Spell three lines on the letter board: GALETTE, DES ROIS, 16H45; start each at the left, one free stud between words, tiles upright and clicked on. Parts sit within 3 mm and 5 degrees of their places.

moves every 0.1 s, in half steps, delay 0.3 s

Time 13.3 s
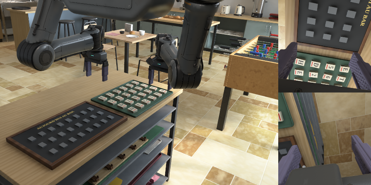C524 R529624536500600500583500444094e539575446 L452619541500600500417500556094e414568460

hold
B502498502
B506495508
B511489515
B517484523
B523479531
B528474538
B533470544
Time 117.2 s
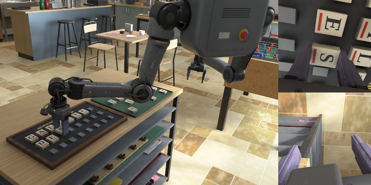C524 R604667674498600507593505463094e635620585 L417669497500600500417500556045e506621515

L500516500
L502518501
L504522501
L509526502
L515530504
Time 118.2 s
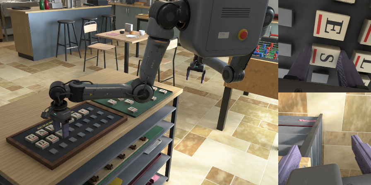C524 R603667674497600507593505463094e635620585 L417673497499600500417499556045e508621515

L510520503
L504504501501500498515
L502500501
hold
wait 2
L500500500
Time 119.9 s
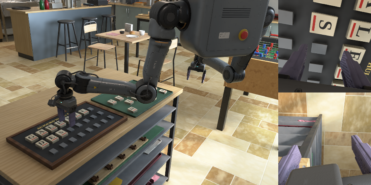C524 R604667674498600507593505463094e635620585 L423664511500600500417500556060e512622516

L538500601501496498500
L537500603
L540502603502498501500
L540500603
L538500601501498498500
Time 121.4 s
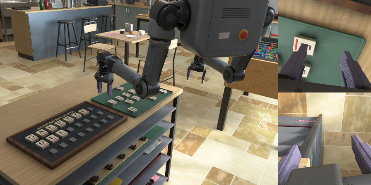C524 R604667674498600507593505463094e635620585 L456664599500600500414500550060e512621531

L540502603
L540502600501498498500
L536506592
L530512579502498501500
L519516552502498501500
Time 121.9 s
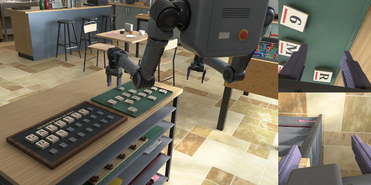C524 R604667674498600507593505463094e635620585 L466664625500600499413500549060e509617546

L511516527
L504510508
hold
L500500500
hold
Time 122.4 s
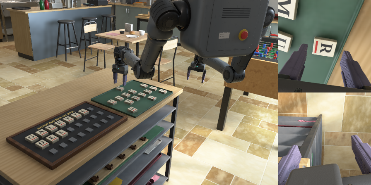C524 R604667674498600507593505463094e635620585 L473667643500600500412500547060e509611560

L500502500
L500514500
L500526500
L500530500
L500530500500500500482
L500520500
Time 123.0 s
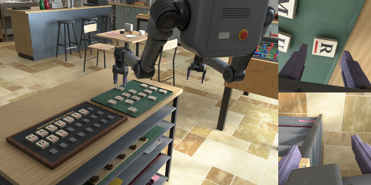C524 R604667674498600507593505463094e635620585 L473670643500600500412500547060e510611561

L499508502
hold
L500500500
hold
hold
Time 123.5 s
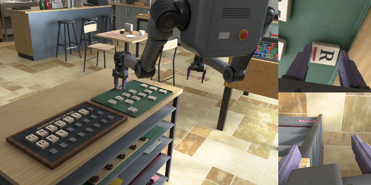C524 R604667674498600507593505463094e635620585 L473675643500600500412500547046e510610561

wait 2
L500486500
L498468496
L491448477
L484438453
L476454426500502500500
L470476408498504499500
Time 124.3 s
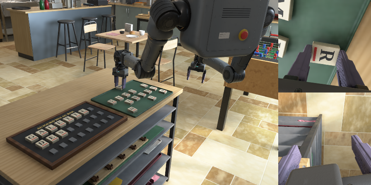C524 R604667674498600507593505463094e635620585 L473670642500600500412500547045e509612559

L467492398e498526426
L468500401500502500500e501522426
L468502401500502500500
L466502400498502499500
L468500401
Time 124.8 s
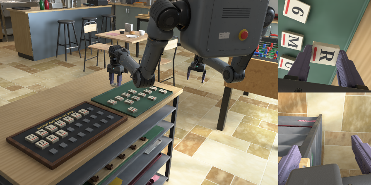C524 R604667674498600507593505463094e635620585 L466661622500600500412500548045e509618544

L468500401499504502500
L468502401
L468502401500502500500
L468500401500502500500
L468500401
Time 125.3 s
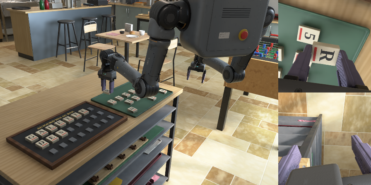C524 R604667674498600507593505463094e634620585 L457661595500600501414500550045e513622526

L466500402498502499500
L466500402498504499500
L466500402
L468502401499502502500
L466500400499502502500e505500488
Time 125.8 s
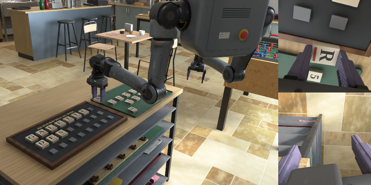C524 R604667674498600507593505463094e634620585 L447662564501600501415500553045e522623516

L468500401499502502500e499500492
L466502402e494500498
L467506405500502500490e490500502
L472514415500504500500
L478520430
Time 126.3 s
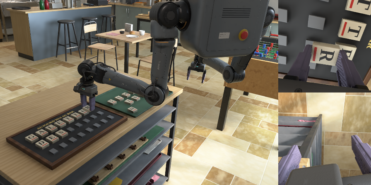C524 R604667674498600507593505463094e635620585 L438662536500600500416500554045e523623515

L486524460
L495522488
L500514500
hold
hold
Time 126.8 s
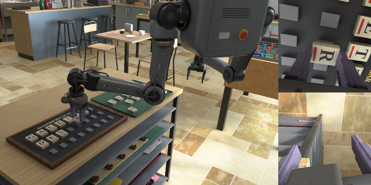C524 R604667674498600507593505463094e635620585 L432667519500600501417500556045e521623516

hold
L500506500500502500500
L501512498497502500500
L503516500
L502518501500500500500
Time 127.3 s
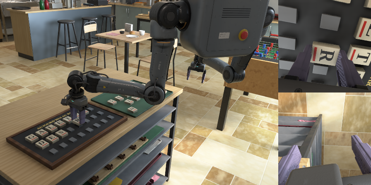C524 R604667674498600507593505463094e635620585 L432668519500600500417500556045e521623516

L503522503
L510526500
L513530500
L517536501
L518536500
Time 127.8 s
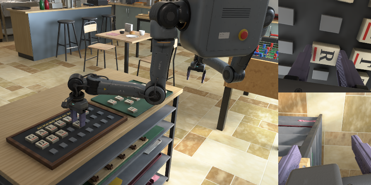C524 R604667674498600507593505463094e635620585 L432672519499600500417500556045e523623516

hold
hold
L510518500
L503504500500500497515
L503500500
hold
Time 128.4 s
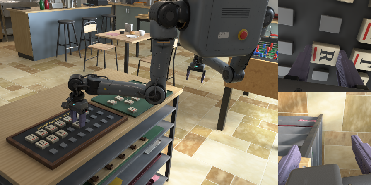C524 R603667674497600507593505463094e634620585 L432672519499600500418500557045e523623516

hold
L500500500500500500500
hold
L498496499
L500482500
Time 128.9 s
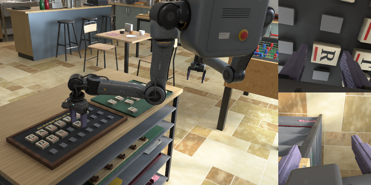C524 R605667674498600507593505463094e635620585 L432672519500600500417500556060e522623516

L506468508
L525466536
L548472565
L564482583
L568494587
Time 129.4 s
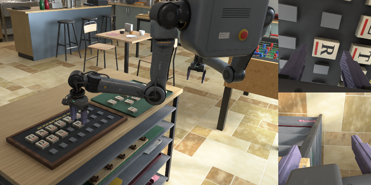C524 R604667674498600507593505463094e635620585 L433667520500600500417500556060e522623516

L565500587e532496477
L564500589501502498500e522496474
L564500589
L566500590
L566500590
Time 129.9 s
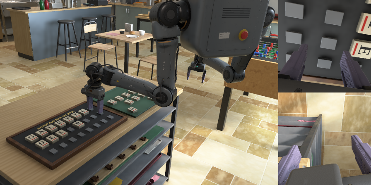C524 R604667674498600507593505463094e635620585 L452664546500600499418500557060e533622509

L564500589
L564500589
L564502589
L566500590500502500500
L564500592
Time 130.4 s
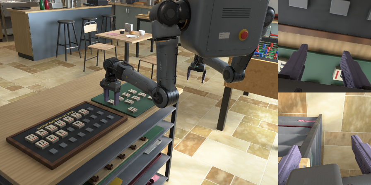C524 R604667674498600507593505463094e635620585 L469664568500600500418500557060e532622505

L564500589
L566500590503500500500
L564500589
L564500589501502498500
L566498590
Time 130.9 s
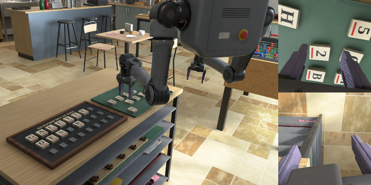C524 R604667674498600507593505463094e635620585 L489664595500600499418500558060e523623513

L566500590
L566502590
L565504587
L559506580
L551510568
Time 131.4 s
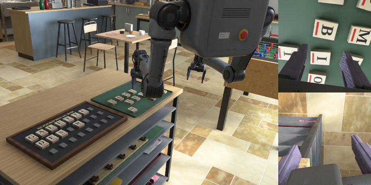C524 R604667674498600507593505463094e635620585 L506664617500600500419500558060e520623527

L534514546503502500500
L518516525
L506512508
L502504501500500500500
hold
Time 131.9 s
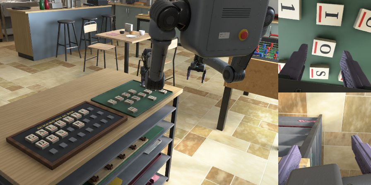C524 R604667674498600507593505463094e635620585 L519667636500600500419500559060e523619546

hold
L498516499
L498530499
L500536497
L500534500500500500483
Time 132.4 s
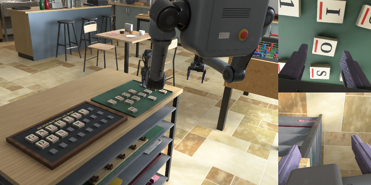C524 R604667674498600507593505463094e635620585 L519668636500600501419500559060e523619546

L500524500
L500510500
hold
hold
hold
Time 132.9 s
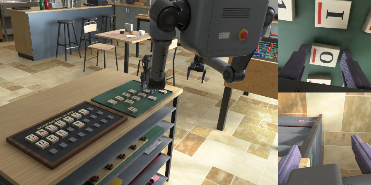C524 R604667674498600507593505463094e635620585 L519676636500600500419500559060e524619546

hold
hold
hold
L500484500
L497464497
L486444483
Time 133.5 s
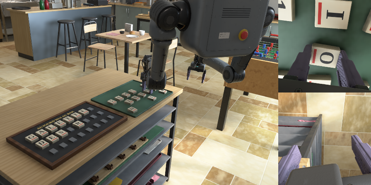C524 R604667674498600507593505463094e635620585 L519677636500600500419500559046e525619545

L471434463
L453450438
L443474422498498499500e479514434
L436490414
L435498413
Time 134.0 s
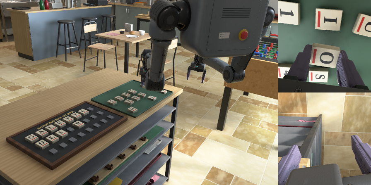C524 R605667674498600507593505463094e635620585 L516665632500600501419499559046e522620542

L436502414
L436502414
L435500415
L435500415
L435500415499498502500
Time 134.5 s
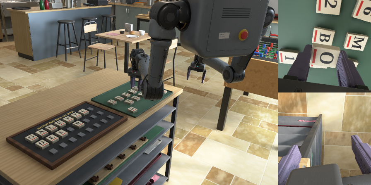C524 R604667674498600507593505463094e635620585 L497662606501600500419500558046e521623519

L435500415
L435502415
L436502417
L435500415
L435500415500498500500e518498494
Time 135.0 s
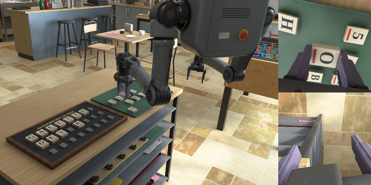C524 R604667674498600507593505463094e635620585 L479661583500600500418500558046e528623507

L435500415
L435500415
L436500417
L436502417
L435504415
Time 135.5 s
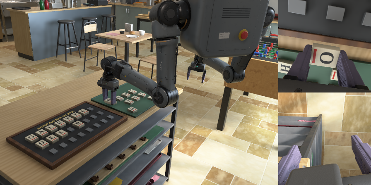C524 R604667674498600507593505463094e635620585 L463662561501600501418500557046e533622507

L435508418499498502490
L442518429
L453526443
L474528468
L492526491
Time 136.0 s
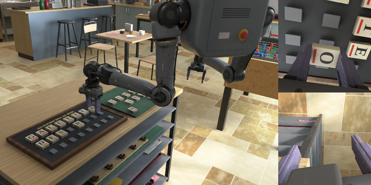C524 R604667674498600507593505463094e635620585 L445663538500600501418500557046e530623513

L499516502
L500506503
hold
hold
L500504500
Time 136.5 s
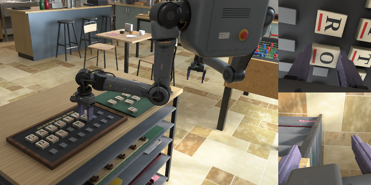C524 R605667674498600507593505463094e635620585 L439669529500600500417500556045e527623515

L500510500500498500500
L500516500
L503518500
L506522499
L507524501
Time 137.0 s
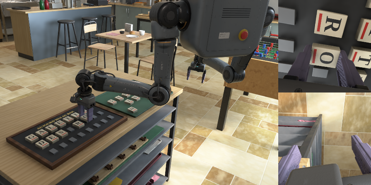C524 R604667674498600507593505463094e635620585 L439670529500600500417500556045e528623515

L513528500
L516536500
L517536501
hold
hold
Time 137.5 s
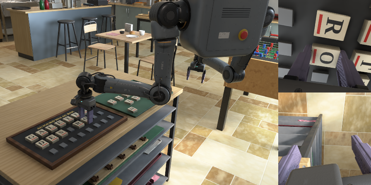C524 R604667674498600507593505463094e635620585 L439673529499600500417499556045e529623516

hold
L510518500
L503504500500500497515
L502500501
hold
hold
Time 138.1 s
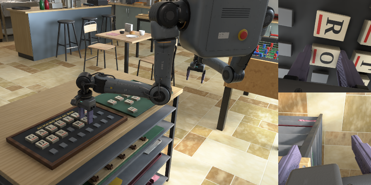C524 R604667674498600507593505463094e635620585 L439673529499600500417499556045e528624516

hold
hold
L498496499
L500484500
L503470505
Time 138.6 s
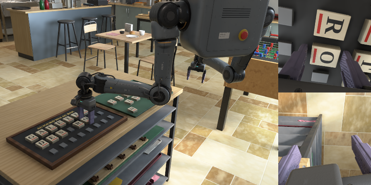C524 R604667674498600507593505463094e635620585 L439673530500600500417500556060e528623516

L523462529e510498482
L544460557e519498474
L560476575e524496473
L564492583500498500500e523496478
L564498586e517496480
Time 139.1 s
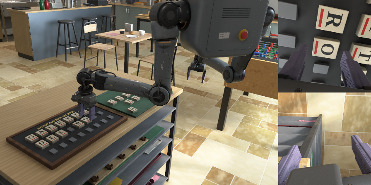C524 R604667674498600507593505463094e635620585 L441667532500600500417500556060e529623514

L564500586501498498500e507498479
L565500585
L564500586
L565500587502498501500
L565500587
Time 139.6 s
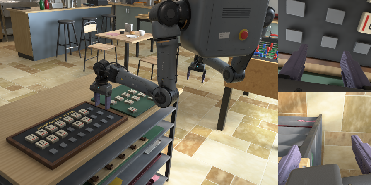C524 R604667674498600507593505463094e635620585 L460664557500600500416500554060e533622506

L564500586501498498500
L562500585
L563500588501498498500
L565500587
L564500586500498500500
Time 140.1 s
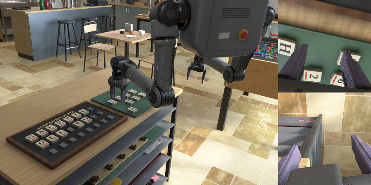C524 R604667674498600507593505463094e635620585 L477664578500600500415500553060e528622505

L564500586
L564500586501498498500
L565502585
L559508577
L549512563502498501500
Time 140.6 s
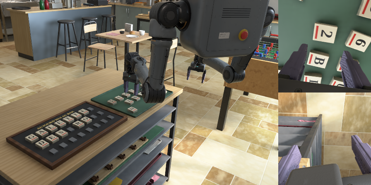C524 R604667674498600507593505463094e635620585 L495664602500600499414500552060e520623517

L533516542
L516516521
L506510508
L502502504501500498500
L500500500
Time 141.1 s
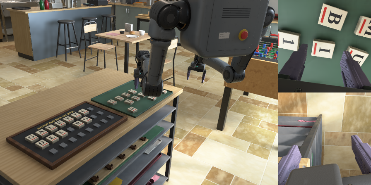C524 R604667674498600507593505463094e635620585 L509666621499600500414499550060e520622532

hold
L498504499
L500516500
L500530500
L501536498
